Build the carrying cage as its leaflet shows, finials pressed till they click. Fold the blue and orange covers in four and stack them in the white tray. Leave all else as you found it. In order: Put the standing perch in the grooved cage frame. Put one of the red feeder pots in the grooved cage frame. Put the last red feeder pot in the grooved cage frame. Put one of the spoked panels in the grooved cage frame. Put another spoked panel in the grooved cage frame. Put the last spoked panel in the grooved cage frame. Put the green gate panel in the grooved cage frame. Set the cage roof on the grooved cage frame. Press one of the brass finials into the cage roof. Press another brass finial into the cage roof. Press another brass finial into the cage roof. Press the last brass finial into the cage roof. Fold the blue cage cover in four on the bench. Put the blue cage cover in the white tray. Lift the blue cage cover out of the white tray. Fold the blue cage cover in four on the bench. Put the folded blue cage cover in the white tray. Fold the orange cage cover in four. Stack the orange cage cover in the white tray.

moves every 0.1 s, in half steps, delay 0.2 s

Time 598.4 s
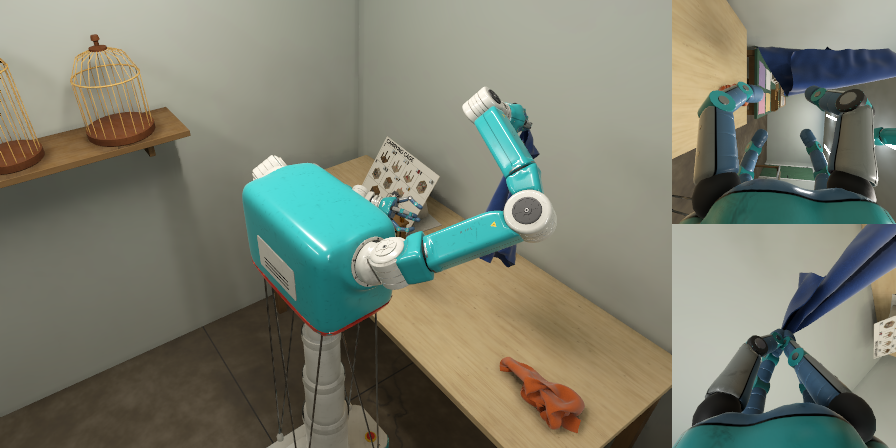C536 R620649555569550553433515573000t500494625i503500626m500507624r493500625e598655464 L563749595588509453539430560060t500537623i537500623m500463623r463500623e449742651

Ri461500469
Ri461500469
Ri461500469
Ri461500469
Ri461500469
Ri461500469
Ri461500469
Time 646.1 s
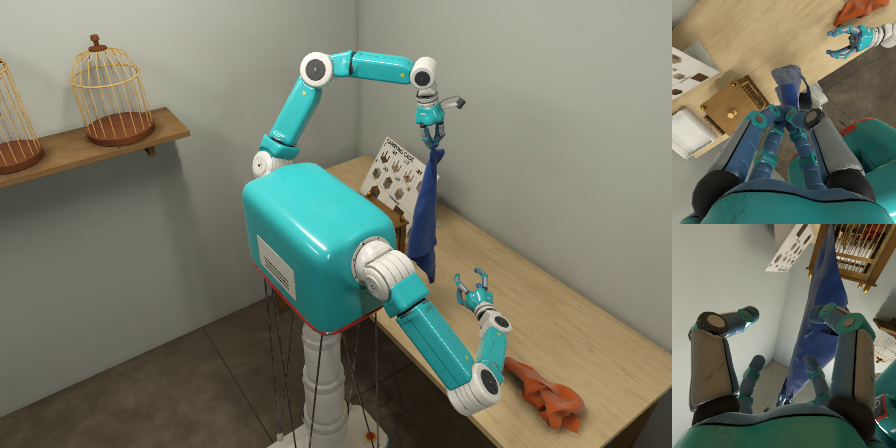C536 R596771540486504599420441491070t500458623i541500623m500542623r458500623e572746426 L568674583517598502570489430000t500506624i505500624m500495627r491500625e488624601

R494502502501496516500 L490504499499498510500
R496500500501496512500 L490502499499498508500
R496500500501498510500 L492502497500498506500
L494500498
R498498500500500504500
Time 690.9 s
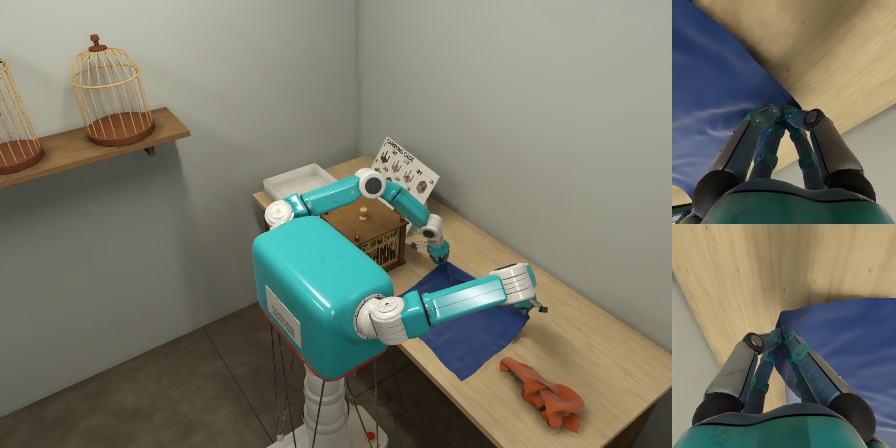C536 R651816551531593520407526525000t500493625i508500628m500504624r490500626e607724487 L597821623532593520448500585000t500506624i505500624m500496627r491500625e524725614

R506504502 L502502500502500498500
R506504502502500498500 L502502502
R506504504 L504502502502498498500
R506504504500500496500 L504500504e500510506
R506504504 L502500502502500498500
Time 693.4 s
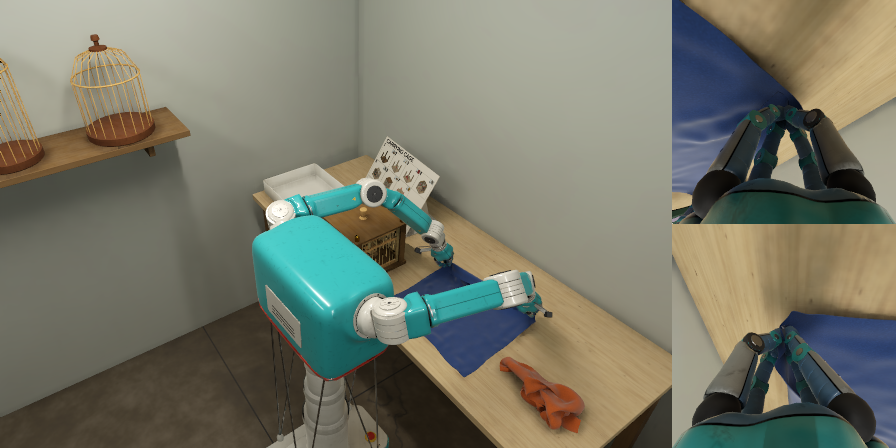C536 R661826557538589525409532526000t500493625i508500628m500504624r490500625e607736494 L604827627540589524448500585000t500506624i505500624m500496627r491500625e525735615

R506502504 L504502502502500498500
R506502504502500498500 L506502504
R508504503 L506502504
R506506502 L504502504500498498500e500516506
R506504504500500498500 L504502504e496514508
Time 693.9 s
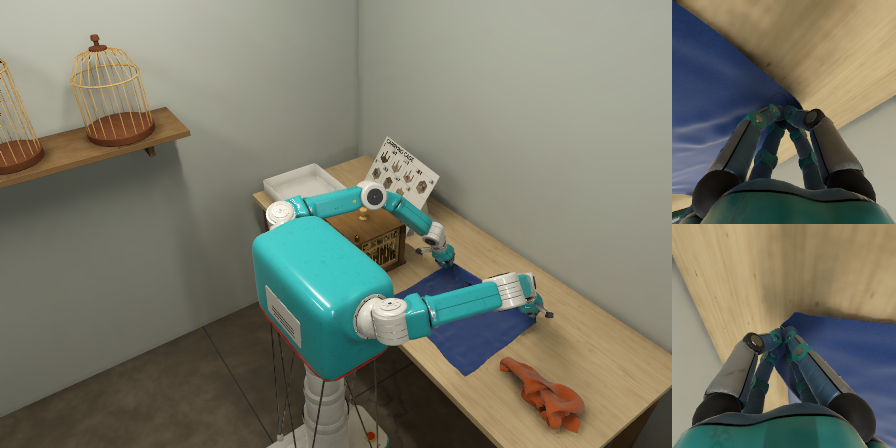C536 R663828558540588525409533527000t500493625i508500628m500504624r490500625e607739496 L606828628540588525448500585000t500506624i505500624m500496627r491500625e525738615

R508502504 L506502504e496518508
R508504504 L506502504502500498500
R508504503502500498500 L506502504
R506502502 L506502502
R506502504 L506502502
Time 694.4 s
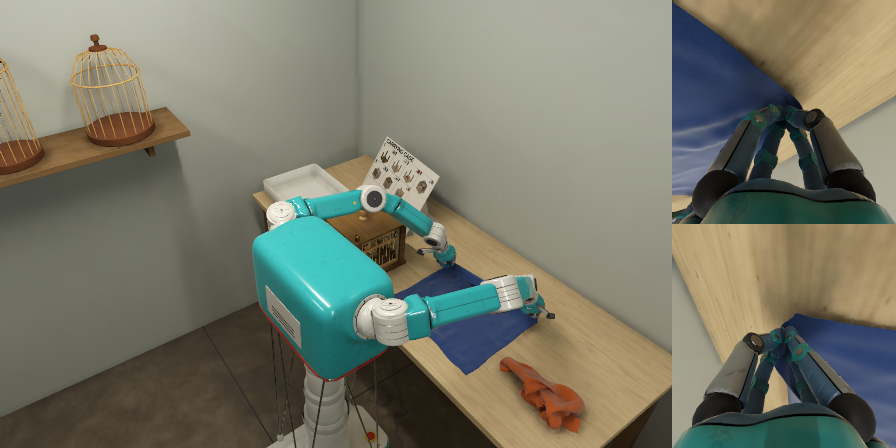C536 R665830560540588526410534527000t500493625i508500628m500504624r490500625e606743497 L607830629541587526447500585000t500506624i505500624m500496627r491500625e525742616

R508504504500500498500 L506502504500500498500
R508504503 L506504504
R506504502 L506502504502500498500
R506502504 L504500504e498518504
R504500502 L502500502
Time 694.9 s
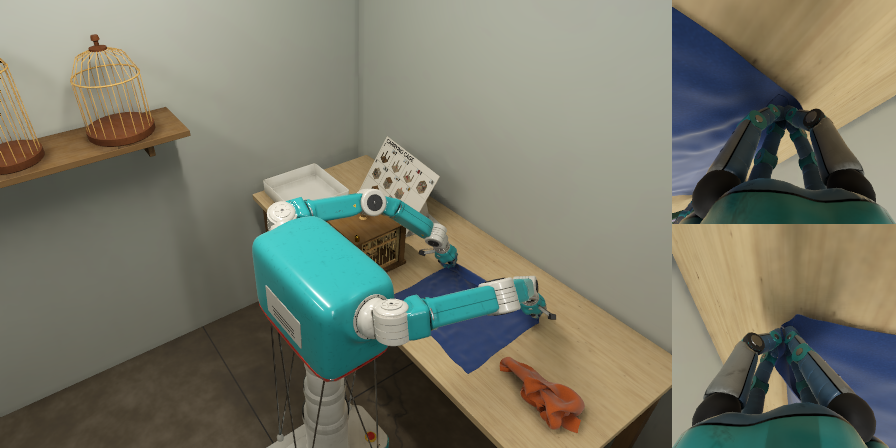C536 R667832561541587526410534527000t500493625i508500628m500504624r490500625e606747499 L609831630542587526447501585000t500506624i505500624m500496627r491500625e525746615

R500500500500500498500
L500498500
hold
hold
hold
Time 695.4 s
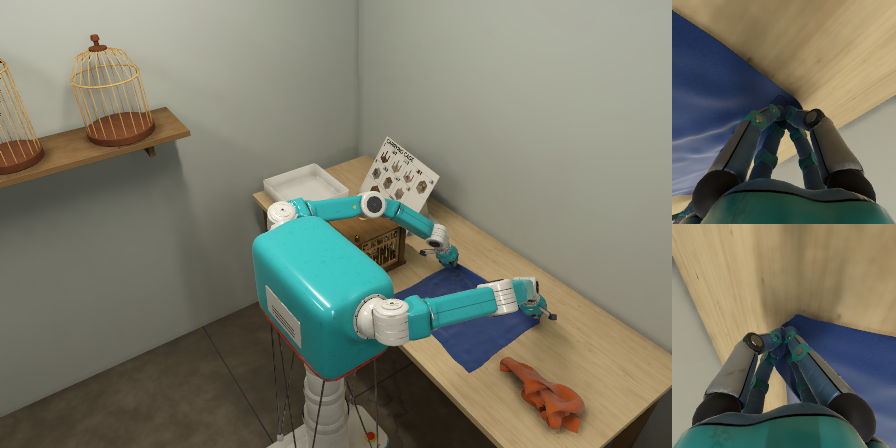C536 R668833562542587526410535527000t500493625i508500628m500504624r490500625e605748500 L610832631542587526447500585000t500506624i505500624m500496627r491500625e525748616

R500496498t500522484i461500472m500472476r532500475 Lt500480485i473500477m500535474r532500475
Rt500506493i481500487m500491490r514500488 Lt500496494i491500490m500515488r513500488
Rt500486499i506500495m500514498r491500497 Lt500513499i514500499m500489496r490500497
Rt500481499i521500496m500523499r483500498 Lt500521500i522500500m500477497r482500498
Rt500478500i526500496m500525500r481500499 Lt500522501m500472498r479500500
Rt500488500i519500497m500517501r486500500 Lt500513501m500481500r486500501
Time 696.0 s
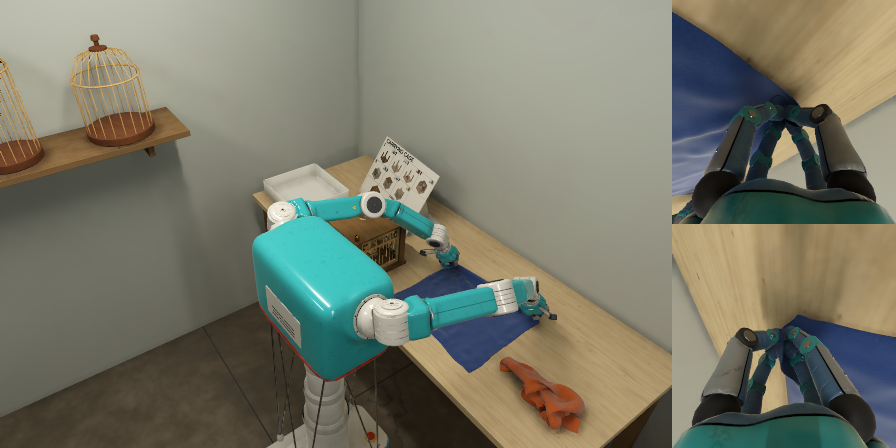C536 R668833562542587526410535527016t500483623i511500624m500513622r484500622e605748500 L610832631542587526447500585013t500516622i514500622m500490623r485500622e525748616

Rt500496501i507500499m500507501r494500501 Lt500504500m500492499r494500500
Rt500501501m500501501r499500501 Lm500499500r499500500
Rt500501500
R498496500r501500500
Ri499500500
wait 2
R504474502 L502474500
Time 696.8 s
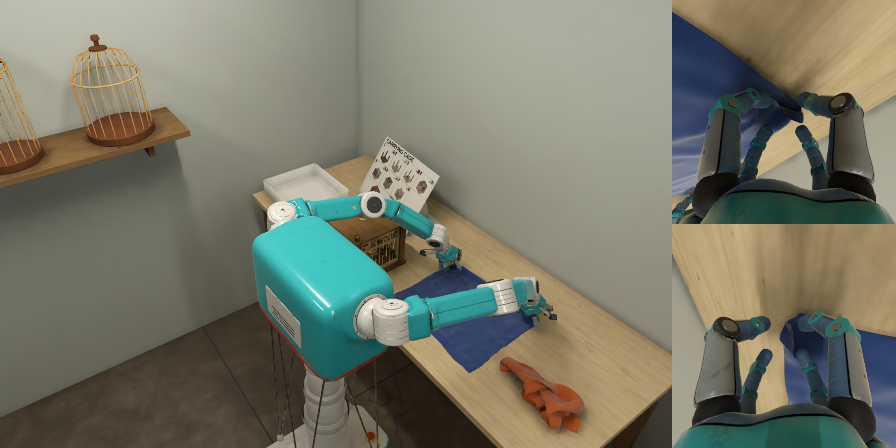C536 R668833562542587526410535527042t500472623i528500623m500528623r472500623e605748500 L610832631542587526447500585042t500528623i527500623m500472623r472500623e525748616

R508450503 L504452502500502500500
R506442500500500502500 L502444502502508504500
R500446498498500506500 L498450500501514510500
R492448496495500510500 L496450496501518514500
R487450491493500510500 L492450494503522516500
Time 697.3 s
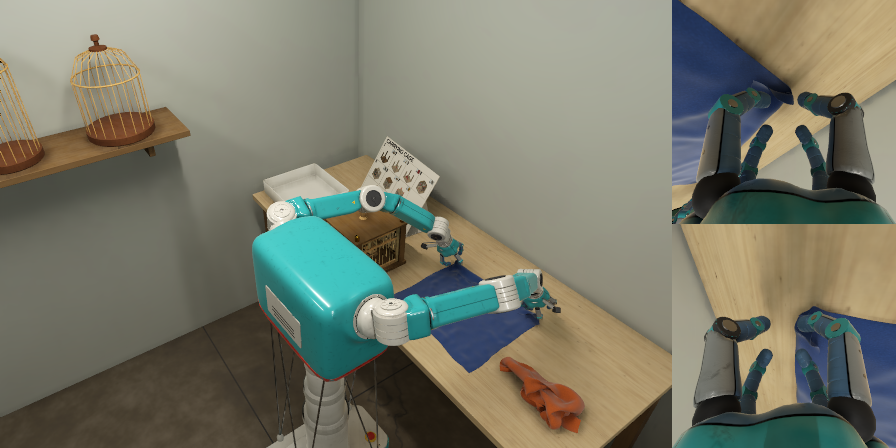C536 R670823562540588526410533527042t500472623i528500623m500528623r472500623e606742498 L611822631541588525452498588042t500528623i527500623m500472623r472500623e524742618

R481454485493500512500 L489454489503526516500
R477458483493500512500 L485462489503526516500
R475470482493500512500 L485474489503524518500
R473482484493500514500 L485482487501524518500
R471492482491500513500 L485490487499526516500
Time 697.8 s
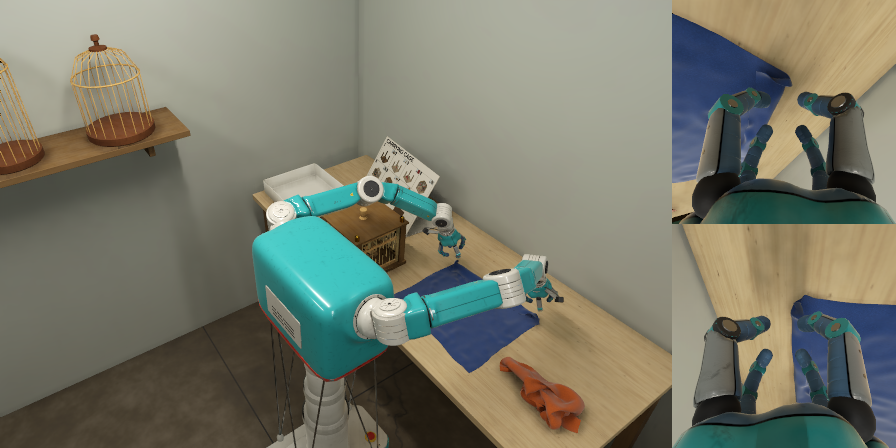C536 R665812558531593520407526525042t500472623i528500623m500528623r472500623e607734495 L608812629531593519473489596042t500528623i527500623m500472623r472500623e523736620

R469496478491500513500 L483496487499528514500
R466498474491500513500 L481498485499528514500
R462500474493500514500 L479498483499526514500
R458502471493500514500 L477500481499526514500
R456504469491500513500e499480482 L475504480499526514500
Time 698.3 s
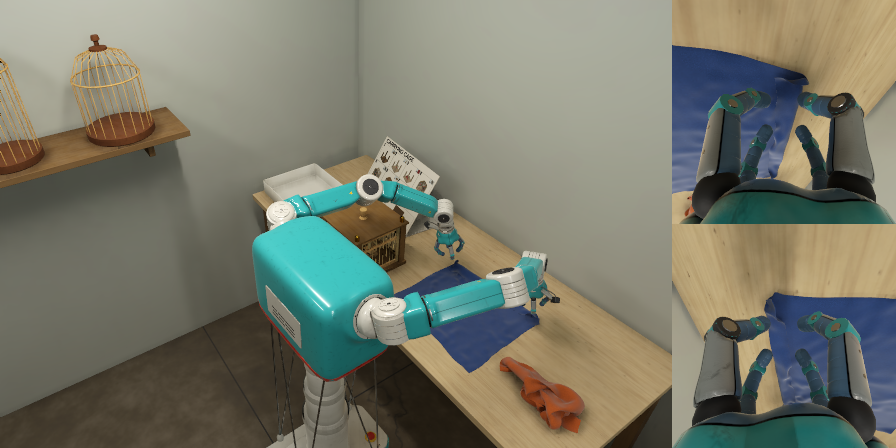C536 R656812552519597513404516523042t500472623i528500623m500528623r472500623e607730491 L603812625522597512499488599042t500528623i527500623m500472623r472500623e523736621

R452506467491500513500 L475508478499526516500
R452508469491500511500 L477508481499526514500
R469506478496500508500 L485504485499516508500
hold
hold
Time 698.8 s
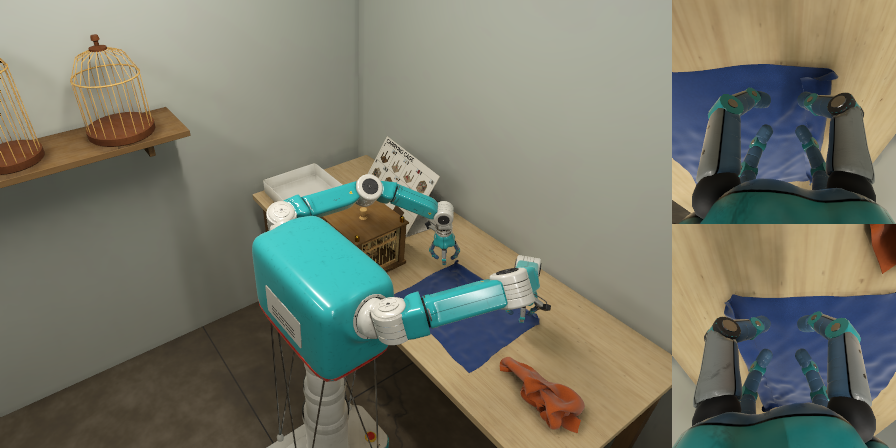C536 R645814545509599506403508523042t500472623i528500623m500528623r472500623e607726485 L598814620512599507522490597042t500528623i527500623m500472623r472500623e522736621

L498498500500500500500
hold
hold
R498496500
R494496500 L494496500 B501499498
R488496499 L486496497 B504499496
